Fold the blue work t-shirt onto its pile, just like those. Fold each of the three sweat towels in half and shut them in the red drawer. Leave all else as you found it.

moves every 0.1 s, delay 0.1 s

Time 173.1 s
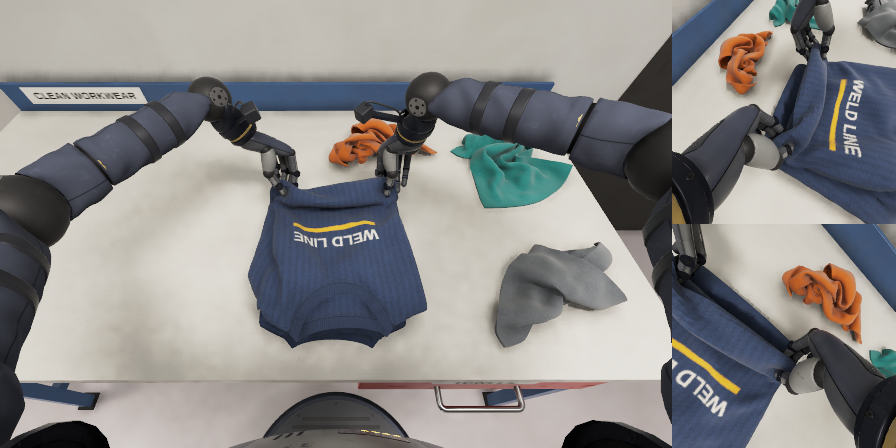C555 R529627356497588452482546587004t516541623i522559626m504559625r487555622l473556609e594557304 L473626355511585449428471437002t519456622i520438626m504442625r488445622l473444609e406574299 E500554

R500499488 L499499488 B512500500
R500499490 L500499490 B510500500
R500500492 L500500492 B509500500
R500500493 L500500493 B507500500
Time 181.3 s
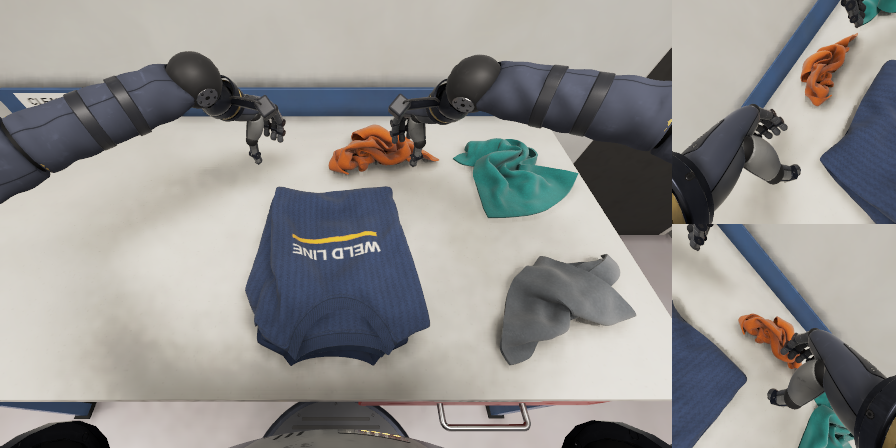C555 R539608368500600501466499594059t515510624i521584625m504584625r487584622l472586610e611547293 L465609369500600500456500410059t515490624i521416625m504416625r488416621l472414610e392561293 E500554

R519501475501486501500t500506500i500496500m500498500r500498500 L480501478501512499500t500493500i500504500m500502500r500502500
R520503473501485501500t500503500i500497500m500497500r500497500l500498500 L480503476501513499500t500500499i500502500m500503500r500503500l500502500
R519504473501485502500t500508500i500496500l500498500 L481504475501514499500t500496500i500502500m500501500
R517504473501485502500t500501500i500498500m500497500r500497500 L482504475501514498500t500501500m500503500r500503500l500502500e480496476
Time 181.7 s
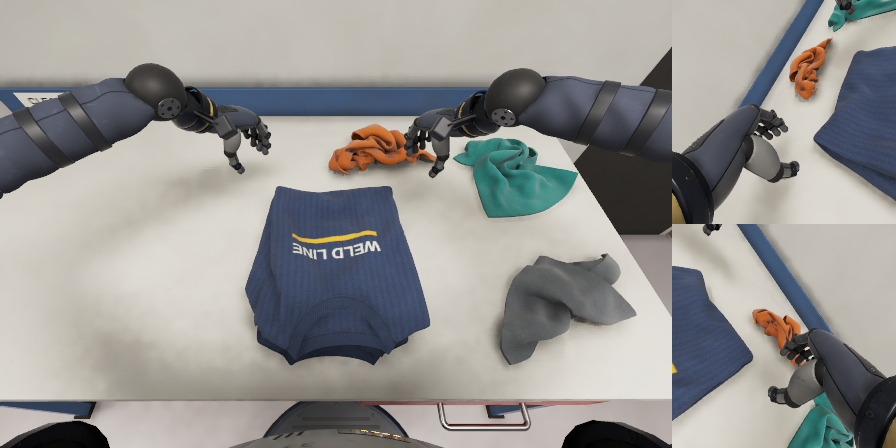C554 R546609359499600502450498587053t515514624i521581625m504582625r487582622l472584610e619548285 L457609361502600502442503418051t515484624i521420625m504418625r488418621l472416610e384562286 E500554

R516505472501485501500t500504500i500498500m500499500l500498500 L483505475500513498500t500496500i500502500m500501500e482497476
R515506470501485501500t500509499i500494500m500497499r500498500l500498500 L484506474500513499500t500500501m500503500r500502500l500502500
R513507470501485501500t500502500i500499500m500499500 L486507473501513499500t500495500i500503500m500501500
R511508470501485501500t500506500i500496500m500497500r500498500l500497500 L488507473501513499500t499500500m500503500r500502500
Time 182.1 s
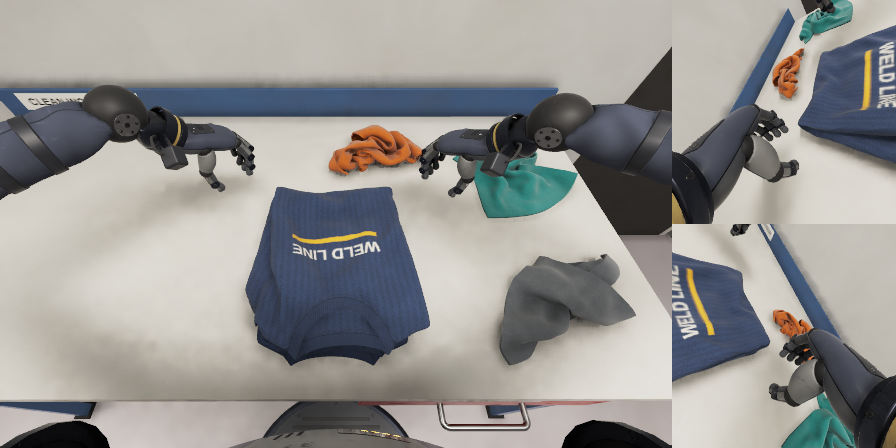C554 R554612345496600504430494571042t515521624i521576625m504579625r487579622l472581610e630551270 L449612348504600503425505434047t515483625i521422625m504421625r488421621l472419610e374562272 E500554

R510508469501485501500t500496500i500501500 L489507473501514499500t500496499i500502500m500501500r500502500l500502500
R508508468501485501500t500498500i500499500m500497500r500497500 L491508473501514498500t500501500i500502500m500503500r500503500l500503500
R506508468501485501500l500499500 L493509472500513498500t501496500m500501500
R504509468500485501500t500500501i500498500m500497500r500497500l500498500 L494510472500513499500t500499500i500502500m500503500r500503500
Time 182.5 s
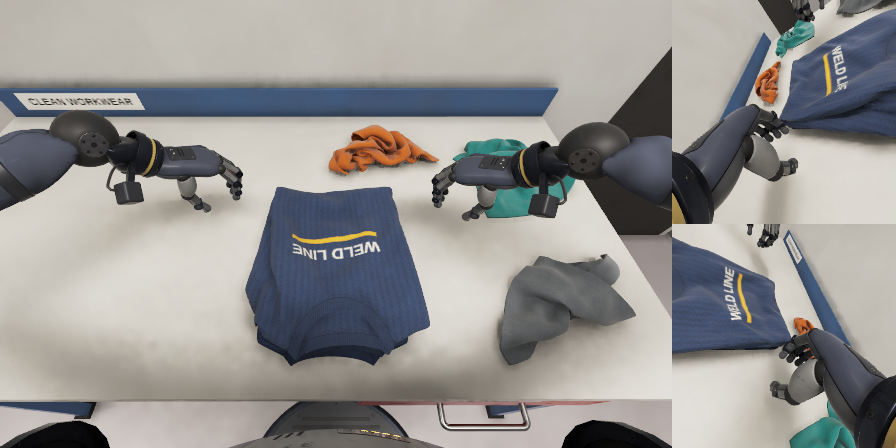C554 R558616331493600505416492553042t515519624i521575625m504576625r487577622l472579610e635553259 L445615337507600504413509451042t515481624i521424625m504423625r488423621l472421610e369562263 E500554

R503510468500485501500t500505500i500497500m500499500 L496510472501514499500t500495499i500503500m500501500l500502500
R501511467501486502500t500502500m500497500r500497500 L498511472501514499500t501489498i500506499m500503500r500503500l500503500
R500514466501486502500t500507499i500497500r500498500l500498500 L499514471500513498500t500499500i500501500m500501500
R499517465500486502500t500501500m500497500r500497500 L499518469500513498500t500494499i500504499m500503499r500502500l500503500
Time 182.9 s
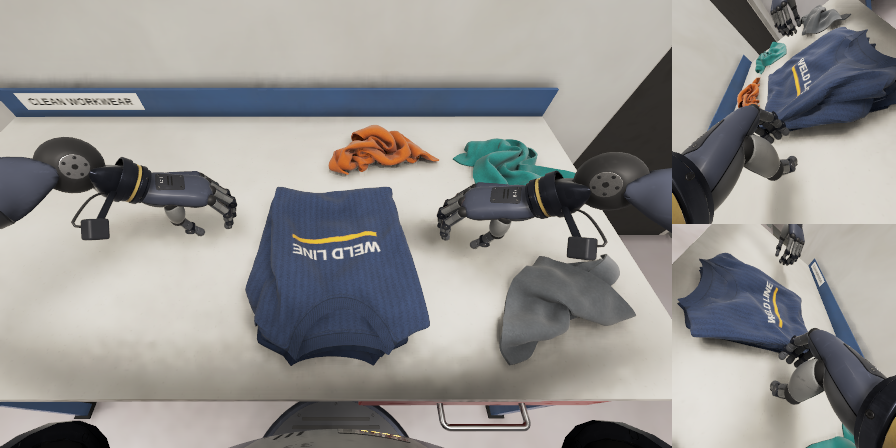C555 R559620317490599505406489533036t515522624i521572625m504574625r487574622l472577610e638555251 L444620324510599504405511470031t516473623i521429625m504426625r488426621l472424610e367562256 E500554

R498521463500486501500t500506499i500497500l500497500 L500521469500513498500t499505501i500500501m500503500
R497523463500487501500t500499500i500499500m500498500r500498500 L501524469500513498500t500498500i500502500m500501500r500502500l500503500
R496523465500487502500t500505500i500498500l500497500 L502525470499513499500t500503501m500501501r500502500
R496522468500488502500t500498501i500499500m500498500r500499500 L501523473499512499500t500497500i500502500r500502500
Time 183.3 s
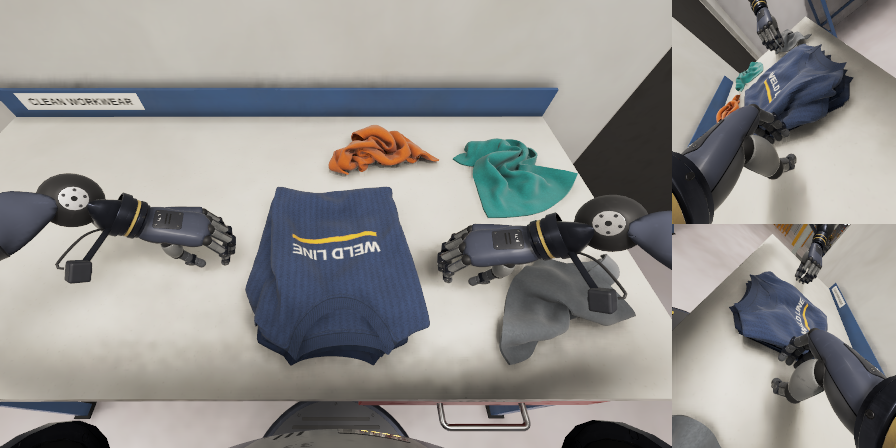C554 R557629301487599503402487513030t515526624i521570625m504571625r487571622l472574610e639557246 L444630310514599502402514489030t515474624i521430625m504428625r488429621l472427610e366564251 E500554

R497518475499492501500t500503500i500498500r500499500 L501518479500509499500t501491498i500505499m500502499
R497512483499495501500t500497500i500500501 L501512486500506499500t500499500i499500500m500501500
R498506492500497500500i500501500 L501506493t500504501i500499500m500502500
Ri500501500
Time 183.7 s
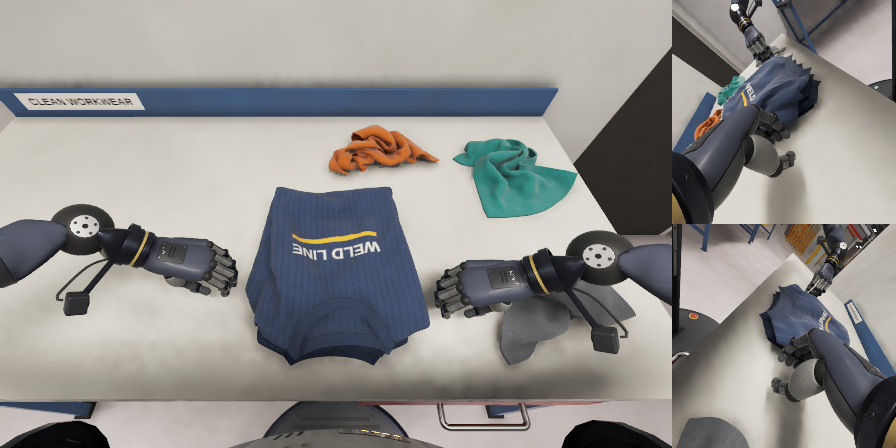C554 R556636291485599501401485502028t515526624i521569626m504569625r487570622l472572610e639558245 L444637302515599500401515501024t516470623i521433625m504430625r488430621l472428610e366565250 E500554

hold
R500499500
hold
hold
hold
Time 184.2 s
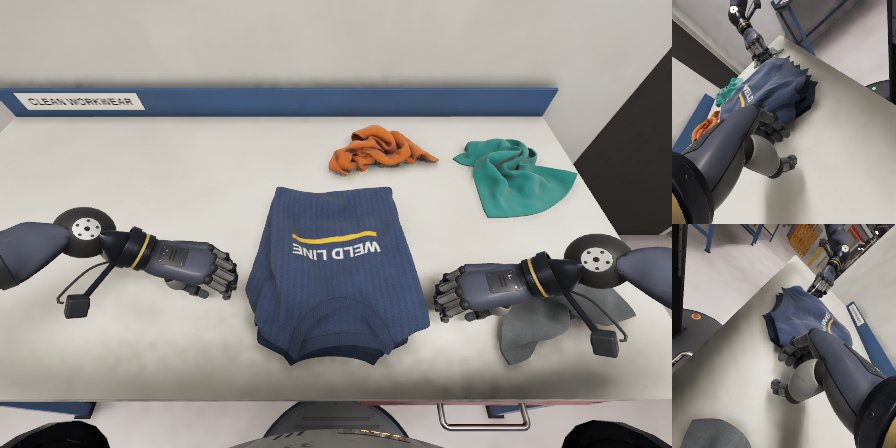C554 R556636291485599501401485502031t515524624i521569625m504569625r487570622l472572610e639558245 L445637302515599500401515501030t515475625i521431625m504431625r488430621l472428610e366565250 E500554

L500500501
hold
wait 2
R498501500 L501500500
R496501500 L503501500
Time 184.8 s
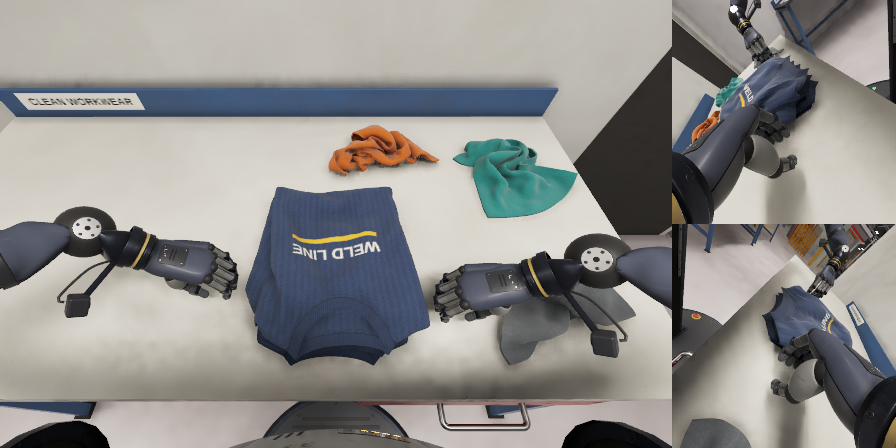C554 R556636291485599501401485502031t515524624i521569625m504569625r487570622l472572610e639558245 L445637302515599500401515501030t515475625i521431625m504431625r488430621l472428610e366565250 E500554

R494502500e499499507 L507501500e501500505
R491502500 L509502499e502500507
R489501500 L511501499
R489502499 L512501499
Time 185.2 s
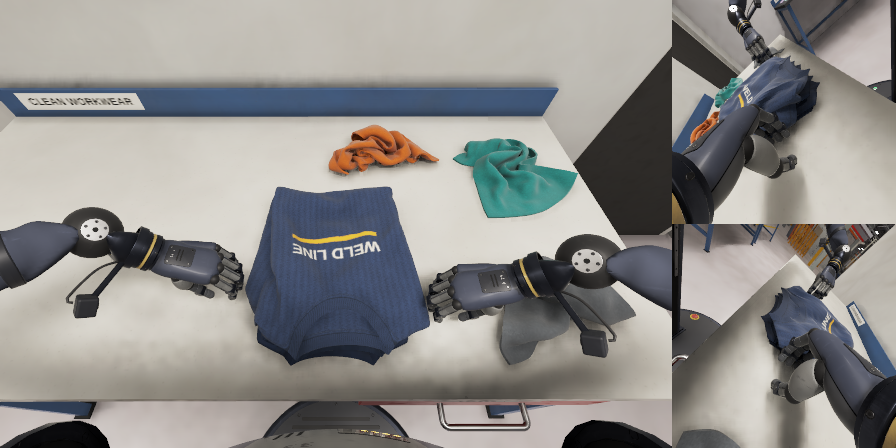C555 R552637291486599501401486502031t515524624i521569625m504569625r487570622l472572610e638558249 L448638302515599500401515501030t515475625i521431625m504431625r488430621l472428610e367565253 E500554

R490501500 L512501500
R490500500 L511500500
R490500500 L511499500
R490500500 L512499500
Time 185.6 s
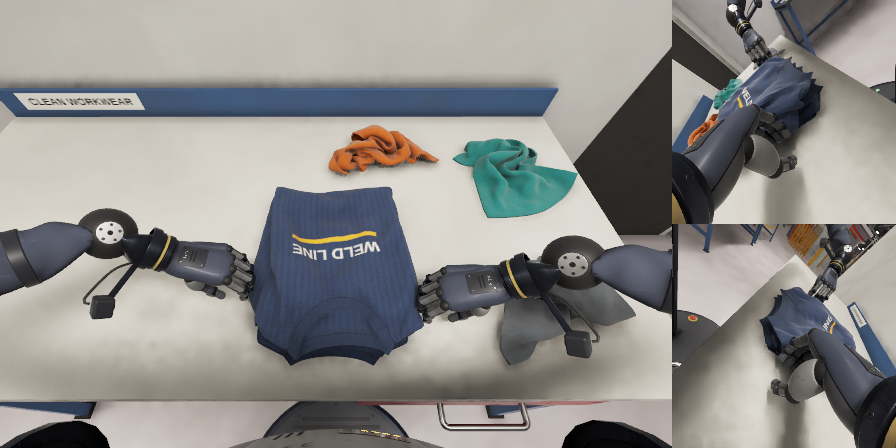C554 R547637291486599501401486502031t515524624i521569625m504569625r487570622l472572610e637559253 L453638302515599500401515501030t515475625i521431625m504431625r488430621l472428610e368567256 E500554

R491499500 L511500500
R493499500 L510500499
R495499500 L507500499
R496500500 L505499500
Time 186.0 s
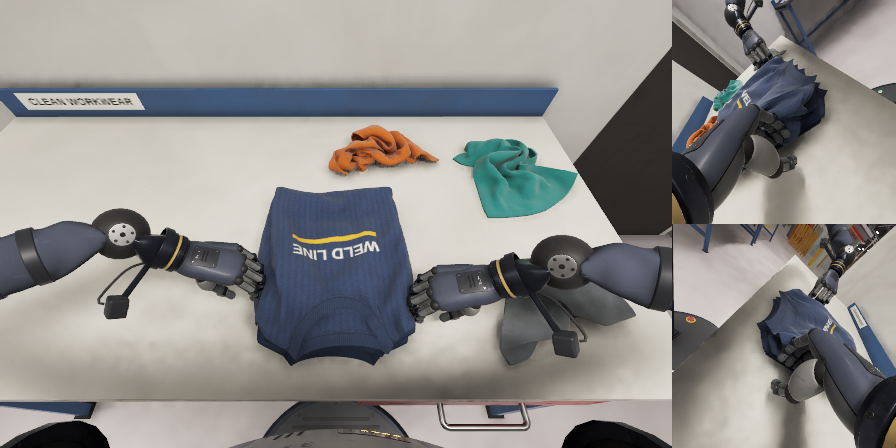C555 R544637291485599501401485502031t515524624i521569625m504569625r487570622l472572610e636560255 L458638302515599500401515501029t515475625i521431625m504431625r488430621l472428610e369569258 E500554

R498500500
L501500500
hold
Lm500499501
hold
R503500500 L496500500
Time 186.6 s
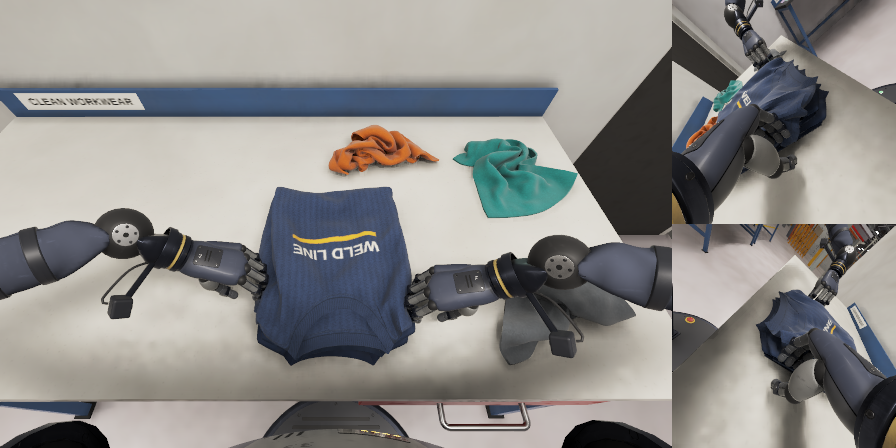C554 R544637291485599501401485502031t515524624i521569625m504569625r487570622l472572610e636560256 L458637302515599500401515501029t515475625i521431625m504431626r488430621l472428610e369569258 E500554

R508499500 L491500499m500499500
R513498500 L484498499
R517496499 L479497500
R517493500 L480495501
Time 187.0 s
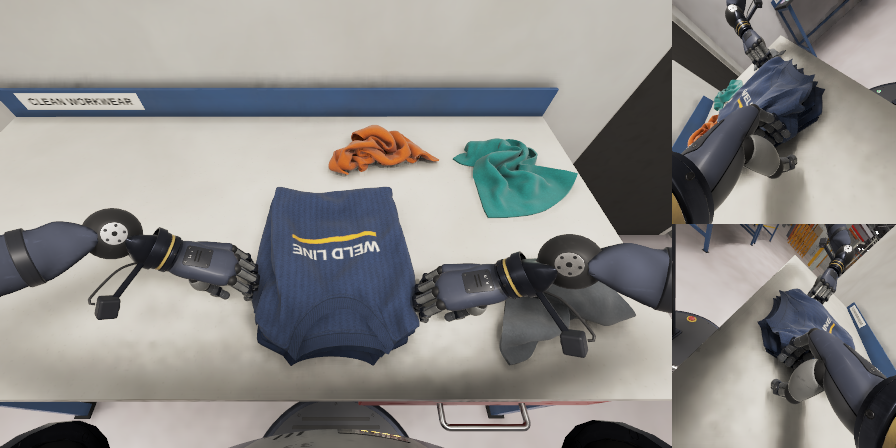C554 R549636291485599501401485502031t515524624i521569625m504569625r487570622l472572610e637559251 L452637302515599500401515501030t515475625i521431625m504430626r488430621l472428610e367567254 E500554

R515491502 L483492501
R513488505 L484488503
R512484507 L486484506
R511480509 L488480508
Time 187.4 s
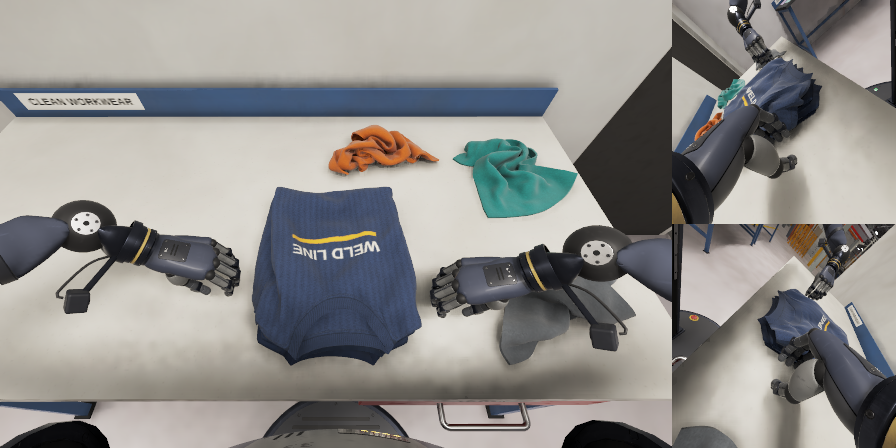C554 R555631293485599501401485502031t515524624i521569625m504569625r487570622l472572610e639556245 L445632303515599500401515501030t515475625i521431625m504430626r488430621l472428610e366563250 E500554

R509477512 L490476510
R507475514 L492474511
R505475514 L494473511
R502480511 L497478509
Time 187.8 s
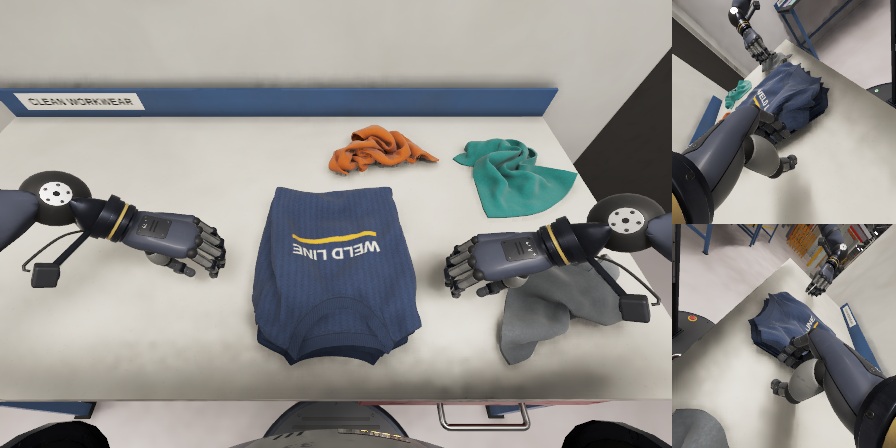C554 R558620298485599501401485502031t515524624i521569625m504569625r487570622l472572610e639554244 L441621308515599500401515501030t515475625i521431625m504430626r488430621l472428610e365560249 E500554

R501486507 L499485506
R500492504 L500492503
hold
hold
